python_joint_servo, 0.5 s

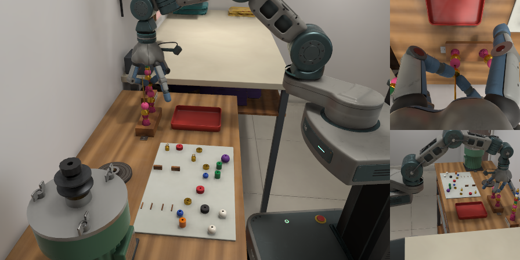R joints 52 -38 43 69 1 67 -50, 634 -251 122, 0 -1 -100, 82 57 0, 9, tips 0 -14 128, 102 0 154, 0 14 128, -111 0 149. Torso joints 521. Base. Camera 571 719 555, -8 -84 -53, -100 9 1
arm.servo_j([0.903, -0.658, 0.757, 1.203, 0.013, 1.177, -0.870])
arm.gripper.move(0.009)
arm.move_thumb(0.000, -0.014, 0.128)
arm.move_index(0.102, 0.000, 0.154)
arm.move_middle(0.000, 0.014, 0.128)
arm.move_ring(-0.111, 0.000, 0.149)
torso.move(0.521)
base.move(0.000, 0.000, 0.000)

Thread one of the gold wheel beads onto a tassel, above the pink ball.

arm.gripper.move(0.025)
arm.move_thumb(0.000, -0.024, 0.128)
arm.move_index(0.108, 0.000, 0.150)
arm.move_middle(0.000, 0.023, 0.128)
arm.move_ring(-0.115, 0.000, 0.146)
